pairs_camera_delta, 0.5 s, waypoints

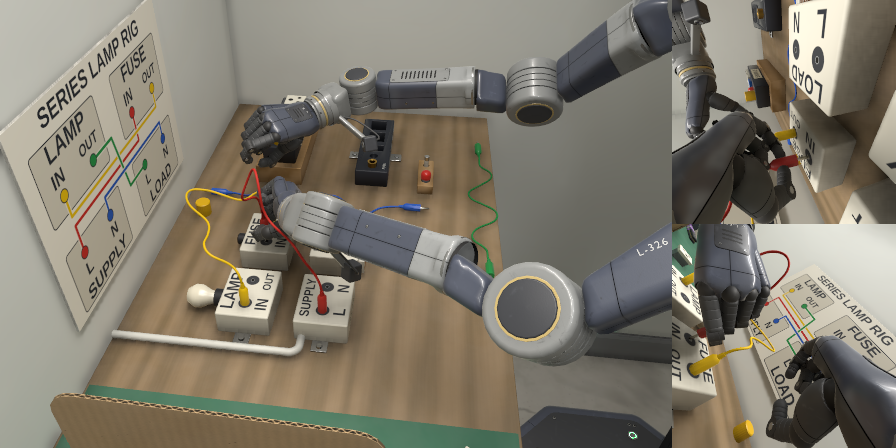R -146 -101 1045, -71 63 31, -43 -4 -90, 15, tips 17 26 106, 17 68 108, 6 44 74, -10 40 67, -21 39 60. L -126 5 992, -75 31 59, -32 60 -73, 0, tips 17 -37 106, 18 -60 108, 6 -45 63, -10 -43 56, -22 -42 51. Base. Camera 698, -1 -77 -63

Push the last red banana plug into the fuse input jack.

R: position x=+0 y=+0 z=+0 grip=-1 thumb thumb_x=+0 thumb_y=+0 thumb_z=+0 index index_x=+0 index_y=+0 index_z=+1 middle middle_x=+0 middle_y=+0 middle_z=+0 ring ring_x=+0 ring_y=+0 ring_z=+0 little little_x=+0 little_y=+0 little_z=+0 | L: position x=-1 y=-5 z=-2 rotation rx=-0.3 ry=+0.2 rz=-0.2 thumb thumb_x=+5 thumb_y=-21 thumb_z=-15 index index_x=+5 index_y=+22 index_z=-14 middle middle_x=+0 middle_y=+0 middle_z=+1 ring ring_x=+0 ring_y=+0 ring_z=+0 little little_x=+1 little_y=+0 little_z=+0 | base forward=+0 left=+0 turn_left=+0.0
